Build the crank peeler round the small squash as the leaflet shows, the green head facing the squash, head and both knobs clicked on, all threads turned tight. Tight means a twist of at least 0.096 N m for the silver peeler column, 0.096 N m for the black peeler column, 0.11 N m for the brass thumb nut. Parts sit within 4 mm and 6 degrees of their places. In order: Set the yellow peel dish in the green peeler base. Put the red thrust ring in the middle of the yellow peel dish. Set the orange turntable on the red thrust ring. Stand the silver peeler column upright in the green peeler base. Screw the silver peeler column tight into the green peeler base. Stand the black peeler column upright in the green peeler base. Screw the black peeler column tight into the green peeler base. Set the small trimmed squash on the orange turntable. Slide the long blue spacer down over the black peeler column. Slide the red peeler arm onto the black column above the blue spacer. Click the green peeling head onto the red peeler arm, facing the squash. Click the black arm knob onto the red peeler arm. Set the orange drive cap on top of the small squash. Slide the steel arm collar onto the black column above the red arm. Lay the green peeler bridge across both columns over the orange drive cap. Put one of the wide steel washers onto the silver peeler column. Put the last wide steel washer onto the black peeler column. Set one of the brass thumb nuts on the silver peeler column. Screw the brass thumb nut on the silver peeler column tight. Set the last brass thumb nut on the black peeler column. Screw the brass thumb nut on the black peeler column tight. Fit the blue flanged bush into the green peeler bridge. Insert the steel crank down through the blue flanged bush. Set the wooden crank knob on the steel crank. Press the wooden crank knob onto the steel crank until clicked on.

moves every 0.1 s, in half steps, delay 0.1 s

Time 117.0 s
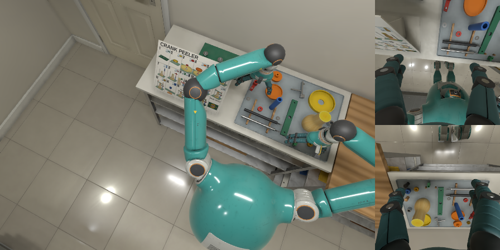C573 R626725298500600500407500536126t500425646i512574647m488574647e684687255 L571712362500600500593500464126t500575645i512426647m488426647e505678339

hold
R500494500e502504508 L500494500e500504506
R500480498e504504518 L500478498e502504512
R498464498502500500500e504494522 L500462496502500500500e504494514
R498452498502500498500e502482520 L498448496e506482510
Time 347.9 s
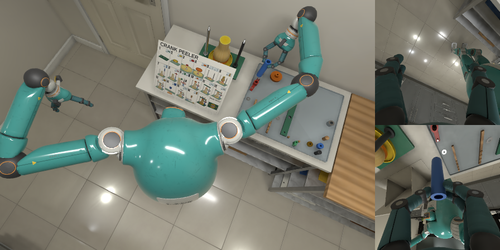C573 R594718399461586467564500423021t500481645i512518646m488519646e606675345 L369716336500600500599500511126t500575645i512426647m488426647e350678268

R468464538500538500500
R468464538500538500500
R468464538500538500500
R468464538500536500500
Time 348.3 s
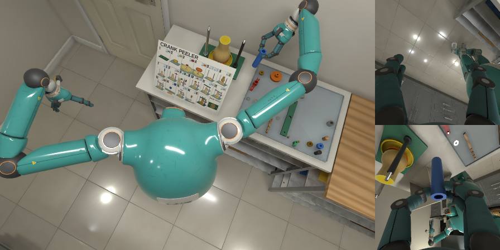C573 R586710408454586480540500408021t500481645i512518646m488519646e604673347 L369716336500600500599500511126t500575645i512426647m488426647e350678268

R466464538500536502500
R466464538500538502500
R468464536500538500500
R468466536500536500500
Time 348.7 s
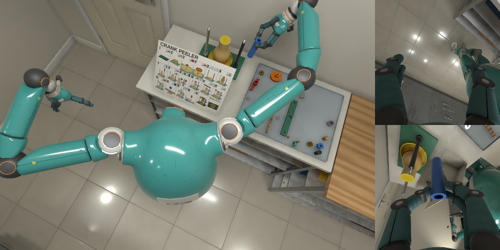C573 R579702417449586493513500401021t500481645i512518646m488519646e602671349 L369716336500600500599500511126t500575645i512426647m488426647e350678268

R472470532500530500500
R476476526500526500500
R482482520500520500500
R488488514500514500500
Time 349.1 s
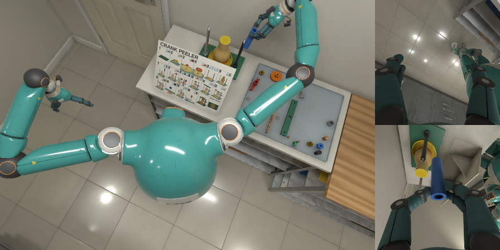C573 R573696424450586506489500401021t500481645i512518646m488519646e600668350 L369716336500600500599500511126t500575645i512426647m488426647e350678268

R494492508500508500500
R496494504500504500500
R496496504500504500500
R496496504500504500500
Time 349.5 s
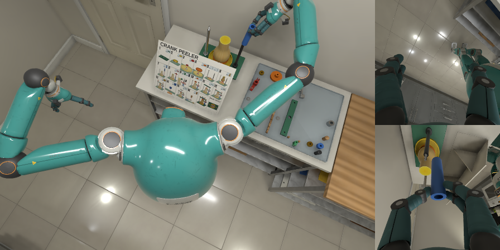C573 R571694426450586509482500402021t500481645i512518646m488519646e599667350 L369716336500600500599500511126t500575645i512426647m488426647e350678268

R498496504
R498496502500502500500e498494498
R498498502e498492496
R500500500500502500500
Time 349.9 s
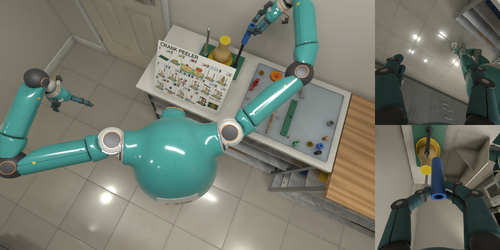C573 R570693427450586510480500402021t500481645i512518646m488519646e598666351 L369716336500600500599500511126t500575645i512426647m488426647e350678268

hold
hold
hold
hold
hold
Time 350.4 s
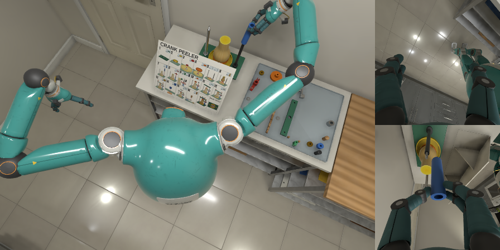C573 R570693427451586511479500402021t500481645i512518646m488519646e598666350 L369716336500600500599500511126t500575645i512426647m488426647e350679268

hold
R510502516502500504500
R520504530504500508500
R522514530504500508500
R516522522504500506500
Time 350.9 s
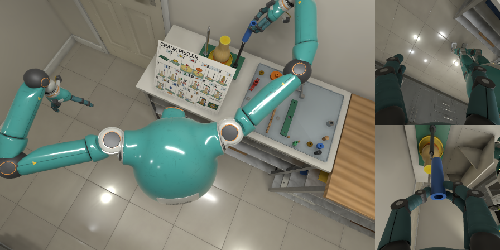C573 R573693431447584512479501402021t500481645i512518646m488519646e597667353 L369716336500600500599500511126t500575645i512426647m488426647e350679268

R508530512
R502534504
R500528500
R500518500
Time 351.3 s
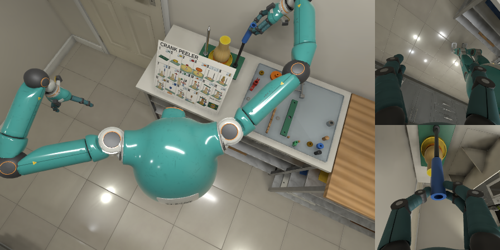C573 R574700434446583513479502402021t500481645i512518646m488519646e597670354 L369716336500600500599500511126t500575645i512426647m488426647e350679268

R500508500
R500504500
hold
hold
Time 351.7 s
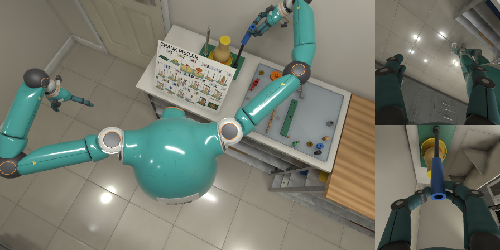C573 R574702434446583513479502402021t500481645i512518646m488519646e598671354 L369716336500600500599500511126t500575645i512426647m488426647e350679268

hold
R500502500
R500504498
R502506498502500500500
R502506500
R500506500
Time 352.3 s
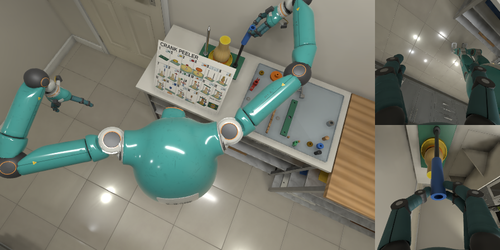C573 R575703434446583514479503402021t500481645i512518646m488519646e599671353 L369716336500600500599500511126t500575645i512426647m488426647e350679268

R500508500
R500510500
R500510500
R500506500
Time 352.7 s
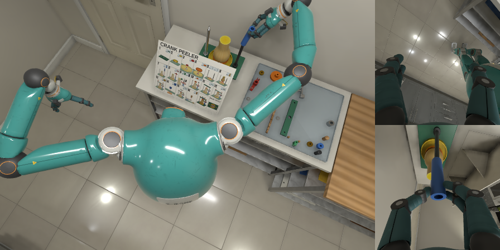C573 R574705434446583514479502402021t500481645i512518646m488519646e599672353 L369716336500600500599500511126t500575645i512426647m488426647e350679268

hold
hold
R492502504496500494500
R486508508490500488500
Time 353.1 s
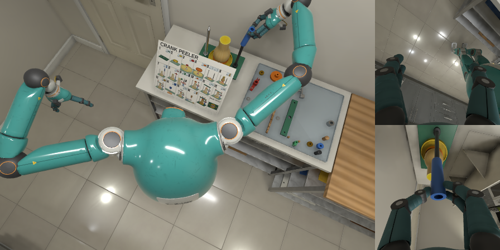C573 R574706434446583514479502402021t500481645i512518646m488519646e600672352 L369716336500600500599500511126t500575645i512426647m488426647e350679268

R484526510490500486500
R488548508494500490500
R494566504496500494500
R500572500
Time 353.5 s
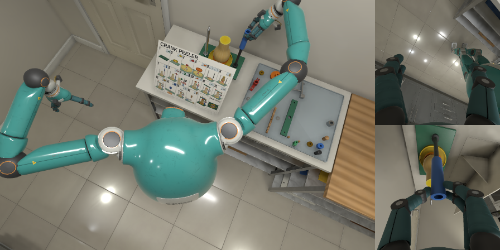C573 R571713435454588508479498402021t500481645i512518646m488519647e597672356 L369716336500600500599500511126t500575645i512426647m488426647e350679268

R502576500
R500578500e512520496
R500578500e508518500
R500574500e508520500
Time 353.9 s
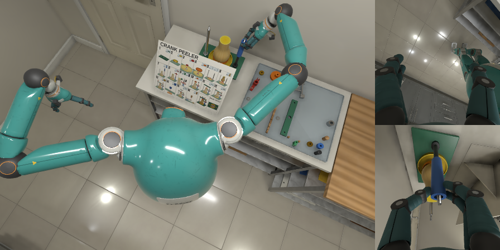C573 R572730435454588508479498402021t500481645i512518646m488519647e599677356 L369716336500600500599500511126t500575645i512426647m488426647e350678268

R500576500e506522502
R500570502
R500554502
R500544500
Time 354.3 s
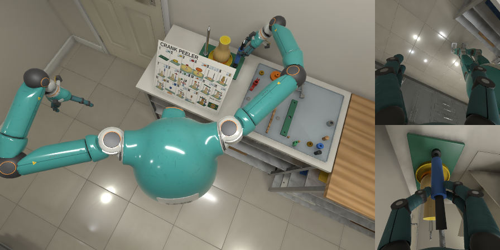C573 R572746435454588508479498402021t500481645i512518646m488519647e600681356 L369716336500600500599500511126t500575645i512426647m488426647e350678268

R500528502
R500516502
hold
Rt500520492i500483493m500482493
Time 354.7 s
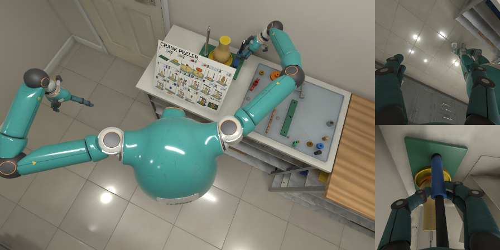C573 R572751435454588508479498402021t500481645i512518646m488519647e601684357 L369716336500600500599500511126t500575645i512426647m488426647e350678268

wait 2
R500500502502502500500
R500502502
R500504502
R500506502
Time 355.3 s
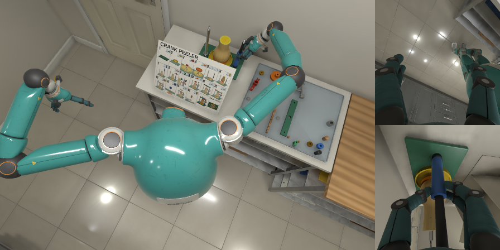C573 R572751435454588509478499402021t500481645i512519646m488519647e601684357 L369716336500600500599500511126t500575645i512426647m488426647e350678268

R500506502
R500506502
hold
R500506502
R500508502
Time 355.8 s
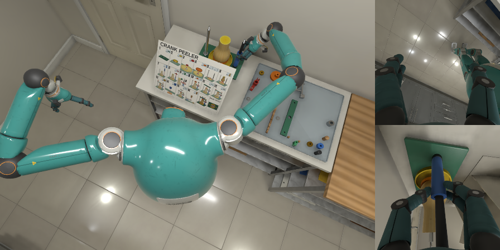C573 R572752435454588509478499402020t500481645i512519646m488519647e601684357 L369716336500600500599500511126t500575645i512426647m488426647e350678268

R500508502
R500500502
hold
hold
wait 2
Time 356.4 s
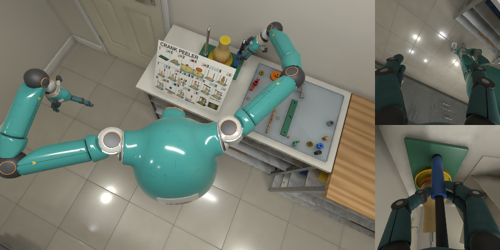C573 R572752435454588509478499402020t500481645i512519646m488519647e601684357 L369716336500600500599500511126t500575645i512426647m488426647e350678268

hold
Rt500514495i500488496m500487496
Rt500504499i500496499m500496499
Rt500499500i500501500m500501500
Rt500498500i500502500m500502500
R498502502t500497500i500503500m500503500
Rt500495500i500504500m500504500
Rt500491500i500509500m500509499
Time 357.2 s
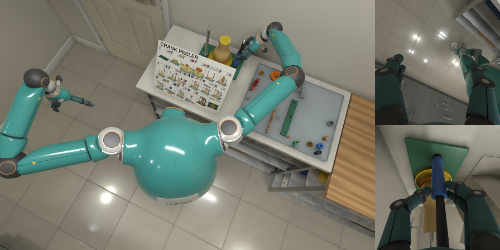C573 R572752435454588509478499402027t500478645i512522647m488523647e601684357 L369716336500600500599500511126t500575645i512426647m488426647e350678268

Rt500492500i500509500m500507500
Ri500505500m500504500
Ri500501500m500501500
hold
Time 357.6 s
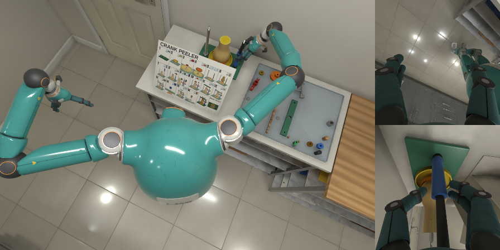C573 R571752435454588509478499402043t500470645i512530647m488529647e601684357 L369716336500600500599500511126t500575645i512426647m488426647e350678268

hold
R504496500
R512478498
R522460494500498500500
R532454486500492496500
R538462480500486494500
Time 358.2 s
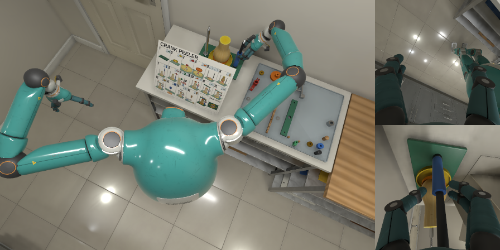C573 R574748435454588509479499402043t500470645i512530647m488529647e601683356 L369716336500600500599500511126t500575645i512426647m488426647e350678268

R532484478498476492500
R522504478498470488500
R518516476500466486500
R518520474502466486500
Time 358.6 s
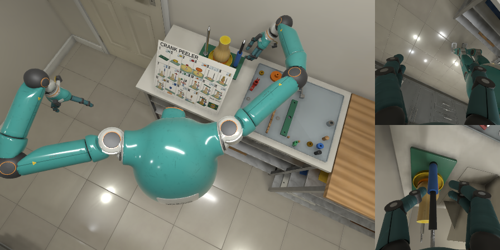C573 R581744430459591501495499400043t500470645i512530647m488529647e602682355 L369716336500600500599500511126t500575645i512426647m488426647e350678268

R518522472502468486500
R518522472502468486500
R520522472502466486500
R520524472504466486500
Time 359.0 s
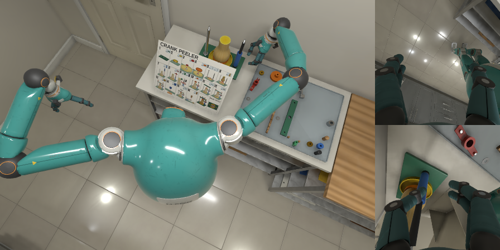C573 R585748424470595493520500402043t500470645i512530647m488529647e603682354 L369716336500600500599500511126t500575645i512426647m488426647e350678268

R518522472504468488500
R518522472506468488500
R520522472506466488500
R520522472508466488500
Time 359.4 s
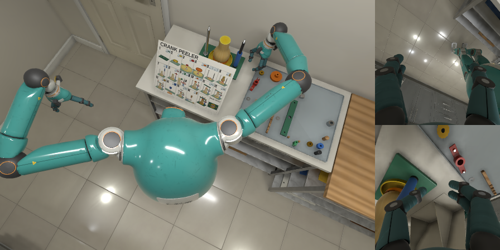C573 R590753418481598490544500410043t500470645i512530647m488529647e605682350 L369716336500600500599500511126t500575645i512426647m488426647e350678268

R518522470508468490500e514490472
R518522470508468490500e514490470
R518522472508468490500
R518522474508470492500
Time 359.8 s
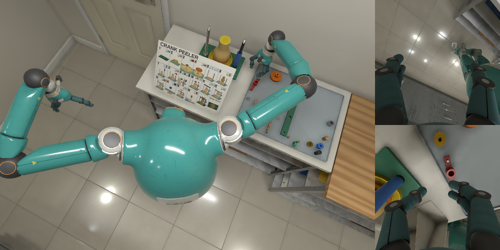C573 R594758411491599493565500424043t500470645i512530647m488529647e609681344 L369716336500600500599500511126t500575645i512426647m488426647e350678268

R516516478508474492500
R512514480508478494500
R508512486506484496500
R508508490504490498500
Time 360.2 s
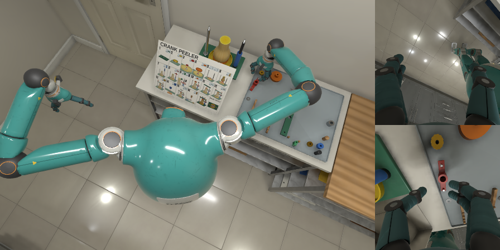C573 R597762406498600498579500439043t500470645i512530647m488529647e612681338 L369716336500600500599500511126t500575645i512426647m488426647e350679268

R504504494502494498500
R504502496
R502502498500498500500
R502502498500498500500
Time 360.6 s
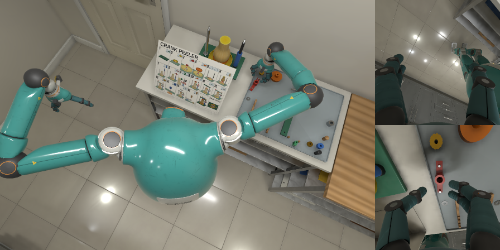C573 R599763405500600500583500444043t500470645i512530647m488529647e613681335 L369716336500600500599500511126t500575645i512426647m488426647e350679268

R500502500500498500500
R500500500
hold
hold
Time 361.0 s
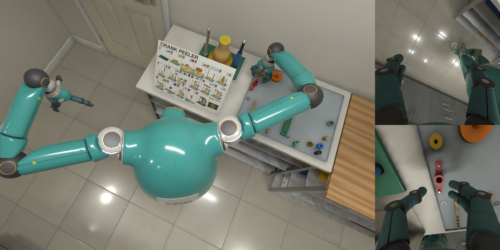C573 R599763405500600500583500445043t500470645i512530647m488529647e613681335 L369716336500600500599500511126t500575645i512426647m488426647e350679268

hold
R504520500502502500500
R506542502502504500500
R506550502
R502544502
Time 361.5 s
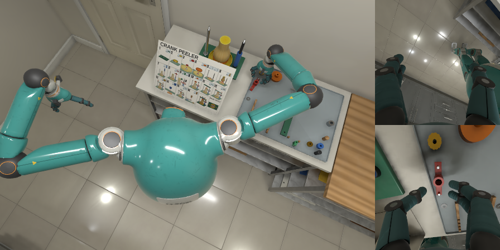C573 R600768405500600500583500444043t500470645i512530647m488529647e613682336 L369716336500600500599500511126t500575645i512426647m488426647e350679268

R500536500
R500526498
R500514500
R500504500
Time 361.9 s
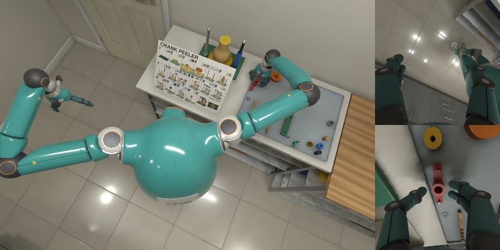C573 R600776405500600500583500444043t500470645i512530647m488529647e612684339 L369716336500600500599500511126t500575645i512426647m488426647e350679268

hold
hold
Rt500505500i500495500m500495500
hold
Rt500505500i500495500m500495500
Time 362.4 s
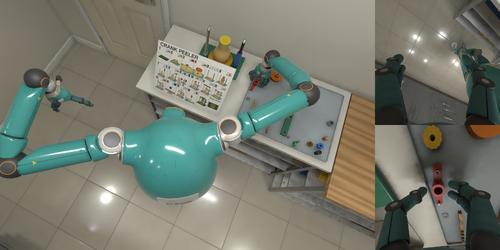C573 R600776405500600500583500444037t500473645i512527647m488526647e612684339 L369716336500600500599500511126t500575645i512426647m488426647e350679268

Rt500505500i500495500m500495500
Rt500505500i500495500m500495500
Rt500505500i500495500m500495500
Rt500505500i500495500m500495500
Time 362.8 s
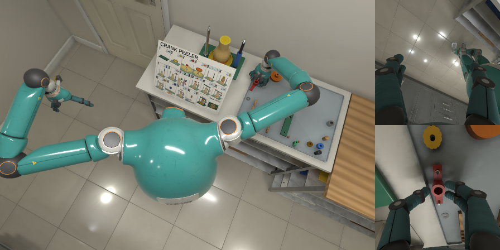C573 R600776405500600500583500444027t500478645i512522647m488521647e612684339 L369716336500600500599500511126t500575645i512426647m488426647e350679268

Rt500505500i500495500m500495500
Rt500500499i500495500m500499500
Rt500504499i500497499m500496499
Rt500513495i500491496m500490496
Rt500520492i500487495m500486495
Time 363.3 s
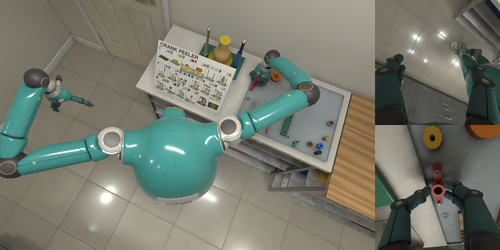C573 R600776405500600500583500444022t500479646i512518647m488519647e612684339 L369716336500600500599500511126t500575645i512426647m488426647e350679268

R500488500i500487495m500486495
R498464502t500518492i500486495m500486495
R494442504500506500500m500485495
R488430508500516500500t500518492m500485494
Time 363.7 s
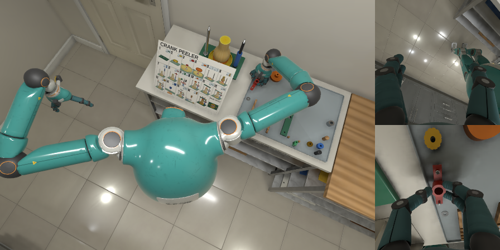C573 R600773405500600500583500444018t500482645i512517646m488518646e613683338 L369716336500600500599500511126t500575645i512426647m488426647e350679268

R484428510498526500500t500519492m500484494
R482430514498532500500i500485494
R482432516500534500500
R480432514500536500500t500520491i500484494
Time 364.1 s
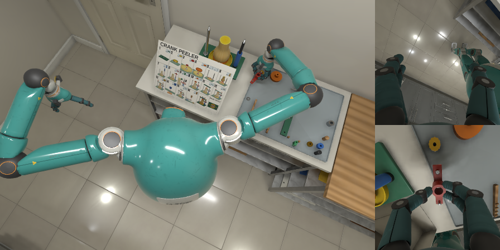C573 R597757407500600500571500430018t500482645i512517646m488518646e612681336 L369716336500600500599500511126t500575645i512426647m488426647e350679268

R480432514500536500500m500483494e488482510
R480432516500536500500e488480512
R480432516498536500500e486482514
R480438514498536500500
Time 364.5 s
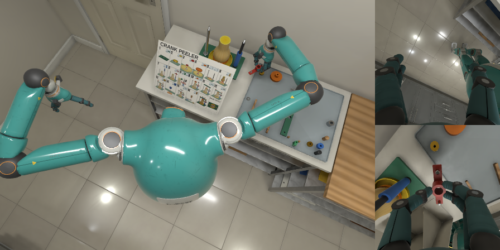C573 R592742411500600501549501413018t500482645i512517646m488518646e611677338 L369716336500600500599500511126t500575645i512426647m488426647e350678268

R480438516500536500500
R478442518500536500500
R476448518500536500500
R474452518500534500500
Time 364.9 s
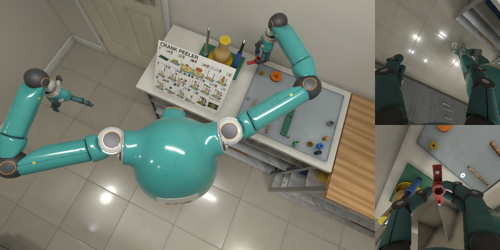C573 R588729414500600500524500403018t500482645i512517646m488518646e607674342 L369716336500600500599500511126t500575645i512426647m488426647e350678268

R474454520500534500500
R472456522498536500500
R466462526498536500500
R458462532500536500500
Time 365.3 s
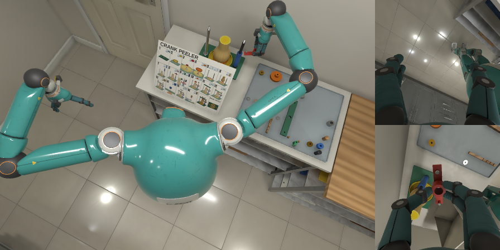C573 R582719418500600500497500400018t500482645i512517646m488518646e603671347 L369716336500600500599500511126t500575645i512426647m488426647e350678268

R456468534500534500500e460476534
R458478534500530498500e460480532
R464486530500524498500
R470496524500520500500
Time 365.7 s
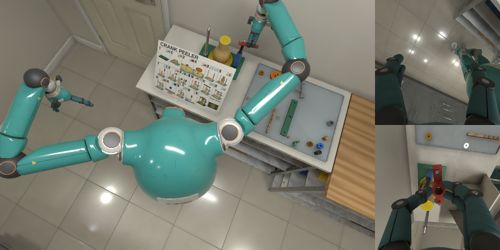C573 R573712426501600500472500404018t500482645i512517646m488518646e594666355 L369716336500600500599500511126t500575645i512426647m488426647e350678268

R480498516502514500500
R488500510502508500500
R492500506500504500500
hold
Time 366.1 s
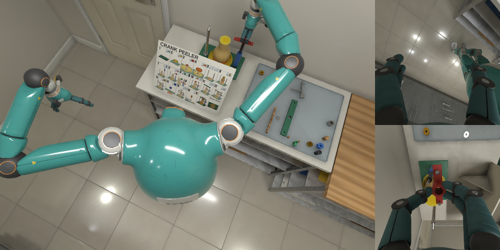C573 R568711429501600500461501408018t500482645i512517646m488518646e590666359 L369716336500600500599500511126t500575645i512426647m488426647e350678268

hold
hold
hold
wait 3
R512502520500504504500
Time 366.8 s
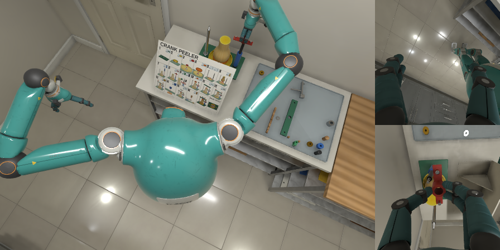C573 R568711430501600500461500408018t500482645i512517646m488518646e590666359 L369716336500600500599500511126t500575645i512426647m488426647e350678268

R522508536498506506500
R516524530498504506500
R508536514
R504532504
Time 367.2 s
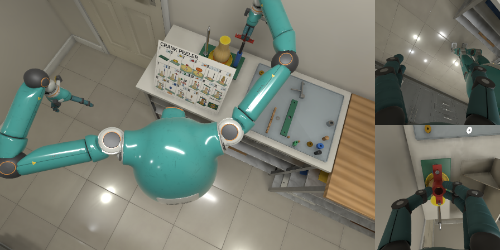C573 R571714435497600499458498409018t500482645i512517646m488518646e587668363 L369716336500600500599500511126t500575645i512426647m488426647e350678268

R502524500
R500514500
R498508500
hold
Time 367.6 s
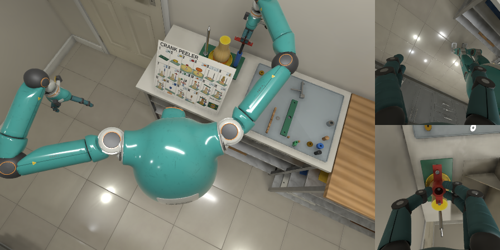C573 R571719435497600499458498409018t500482645i512517646m488518646e588670363 L369716336500600500599500511126t500575645i512426647m488426647e350678268

R500500500
hold
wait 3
R500504500
R500506500500500498500
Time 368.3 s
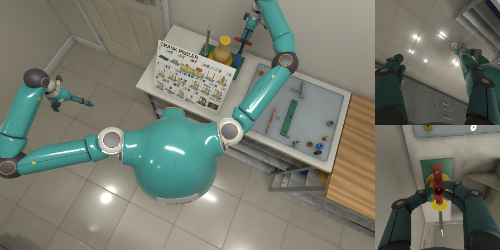C573 R571720436497600499458498409018t500482645i512517646m488518646e588670363 L369716336500600500599500511126t500575645i512426647m488426647e350678268

R500506500
R500506500
R500508500
R500510500
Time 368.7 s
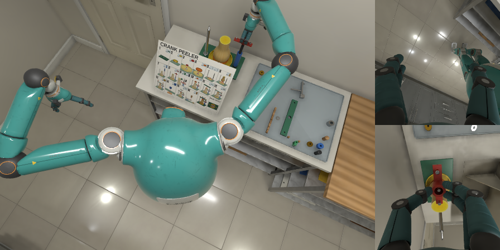C573 R571721436498600499458499409018t500482645i512517646m488518646e589671363 L369716336500600500599500511126t500575645i512426647m488426647e350678268

R500510500
hold
R500502500
hold
